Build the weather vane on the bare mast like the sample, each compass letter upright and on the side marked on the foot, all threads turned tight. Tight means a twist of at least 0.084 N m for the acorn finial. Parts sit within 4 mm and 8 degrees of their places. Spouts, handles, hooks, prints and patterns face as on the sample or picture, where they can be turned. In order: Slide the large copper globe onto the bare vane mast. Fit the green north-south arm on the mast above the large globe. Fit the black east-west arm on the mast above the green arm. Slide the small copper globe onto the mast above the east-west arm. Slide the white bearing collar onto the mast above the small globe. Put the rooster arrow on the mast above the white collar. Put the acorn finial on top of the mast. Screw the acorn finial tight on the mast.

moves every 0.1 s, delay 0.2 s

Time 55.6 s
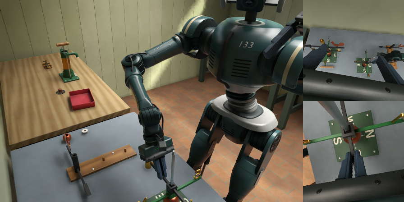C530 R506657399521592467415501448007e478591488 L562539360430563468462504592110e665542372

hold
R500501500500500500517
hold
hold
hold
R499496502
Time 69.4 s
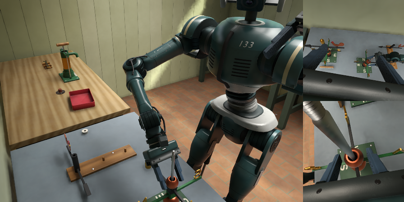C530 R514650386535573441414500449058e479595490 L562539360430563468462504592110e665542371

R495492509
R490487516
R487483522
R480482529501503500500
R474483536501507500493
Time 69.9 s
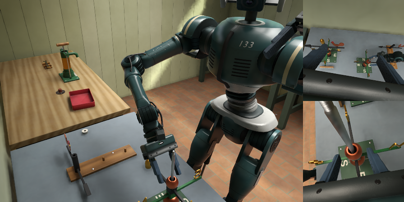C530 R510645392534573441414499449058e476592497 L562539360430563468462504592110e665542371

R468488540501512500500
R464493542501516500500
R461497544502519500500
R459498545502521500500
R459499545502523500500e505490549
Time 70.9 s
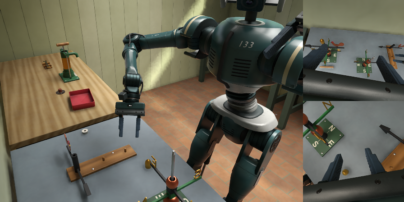C530 R471640438489577437401500517051e477582546 L562539360429563468462504592110e665542371

R459512548502530499500
R459514548502530499500
R459516549502530499500
R461518548502529498500
R461520548501528498500
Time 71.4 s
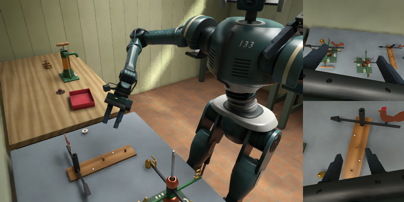C530 R448647464461579454425501566051e484581560 L562539360429563468462504592110e665542371

R462521547501526499500
R463521547501524499500
R464522547501523499500
R466522542501519499500e499502498
R469522536501515499500e497503495
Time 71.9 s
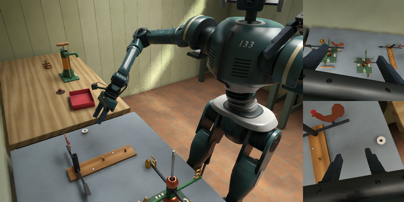C530 R428658489447582478463502593051e486582563 L562539360430563468462504592110e665542371

R474522526500512499500e496505493
R481524517500509499500
R485520509
R491516503
R496509501
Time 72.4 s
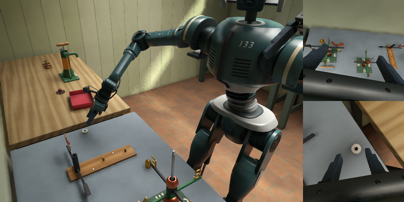C530 R415670502445583489483502598051e484585559 L562539360430563468462504592110e665542371

hold
R500500500500501501500
hold
hold
R497507499501500499500
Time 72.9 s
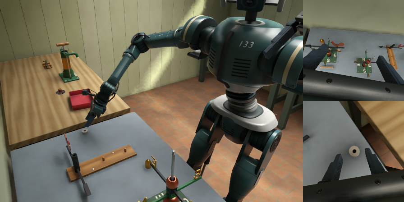C530 R414672502444582489483502599051e484587558 L562539360430563468462504592110e665542371

R493516499
R490523498
R490525498
R492520498501499500500
R494514499
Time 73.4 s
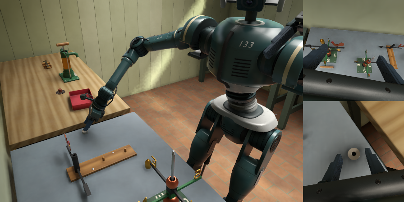C530 R410681501445583490483501599051e482592552 L562539360430563468462504592110e665542371

R496507499500500500500
hold
R500499500
hold
R500500500500500500467
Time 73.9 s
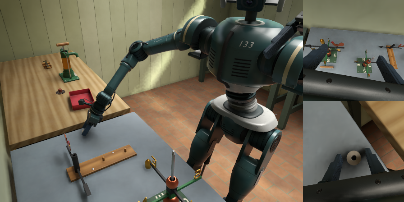C530 R409685501445583490483501599051e482594549 L562539360430563468462504592110e665542371

hold
R500500500
hold
hold
hold
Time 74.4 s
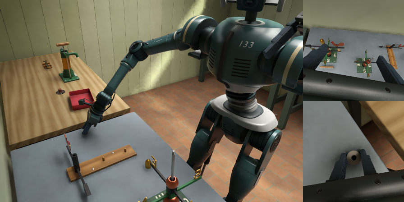C530 R409685501445583490483501599030e482594549 L562539360430563468462504592110e665542371

R500498500
R500492500
R499484500
R500476500
R501471499
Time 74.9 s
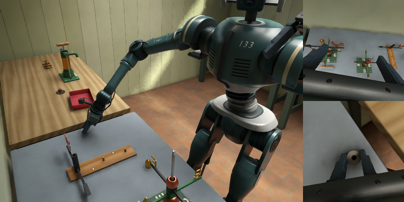C530 R409681501445583490483501599029e482593551 L562539360430563468462504592110e665542371

R504467495
R508466491
R515470484
R521475477e499489503
R528476468
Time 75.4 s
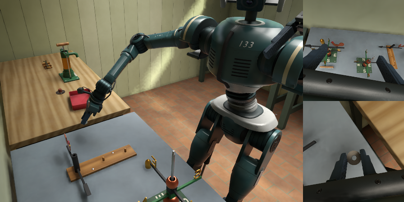C530 R413665497445583490483501598029e483586556 L562539360430563468462504592110e665542371

R534477462
R538476458
R539475457
R538474457500496500500
R539475457500491500500e491500481
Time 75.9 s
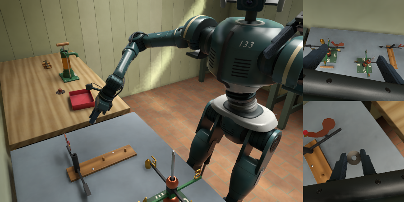C530 R431651477445583490483501598029e480585552 L562539360430563468462504592110e665542371

R539475455500485500500e491498482
R540475454500479500500e491496482
R540475454500474499500
R541475454500471499500
R540476455499469500500
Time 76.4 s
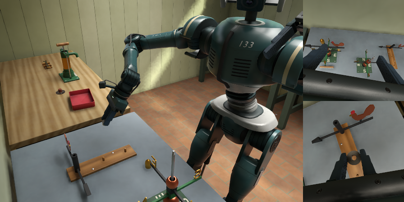C530 R452638454451583474453500588029e475584543 L562539360430563468462504592110e665542372

R540476456499468500500
R539476458500468500500e493492478
R539477459500468500500e492488476
R540477459500467499500e493489472
R541477459500467499500e494491469
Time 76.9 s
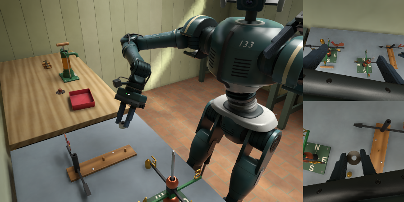C530 R473625431473583451412500548029e472580531 L562539360430563468462504592110e665542371

R542477458500468500500
R543478457499470500500
R542479458499473500500
R541482460500476500500
R536486465500482500500
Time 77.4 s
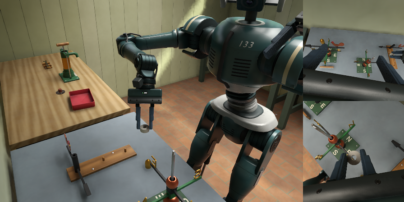C530 R496613409504583444400500493029e470576510 L562539360430563468462504592110e665542372

R529491471500487500500
R519495480499493500500
R512497487499497500500
R506499494
R502500498
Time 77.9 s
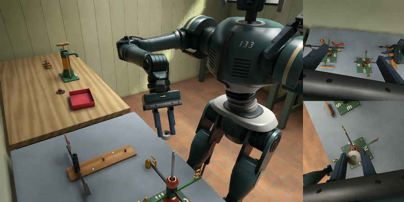C530 R509609395516582446404500472029e473575494 L562539360430563468462504592110e665542372

hold
hold
R503500493
R506500485
R509503481
R509507482501500501500
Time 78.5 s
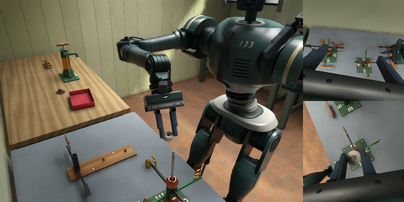C530 R511609393516582446404501472029e474574490 L562539360430563468462504592110e665542371

R505513488
R501516495500500500500
R500517500
R500515501e500504501
R500513500
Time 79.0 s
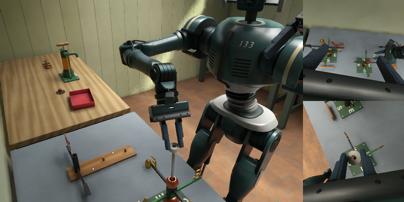C530 R514614386516583446404500472029e477577485 L562539360430563468462504592110e665542371

R500511500
R500517500
R500524500
R500534500
R500540500
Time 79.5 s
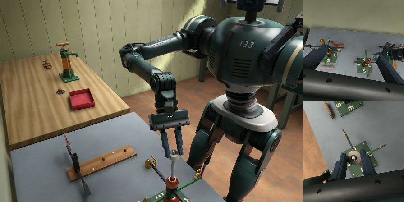C530 R514623386516583446404500472029e477581485 L562539360430563468462504592110e665542372

R500539500
R500532500
R501522500
R501514500
R500506500500499500500
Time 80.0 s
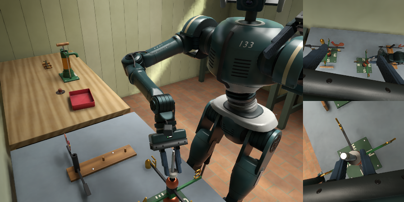C530 R514641386516583446404501472029e479590486 L562539360430563468462504592110e665542372

hold
hold
R500500500500500500500
hold
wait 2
R500500500500500500518
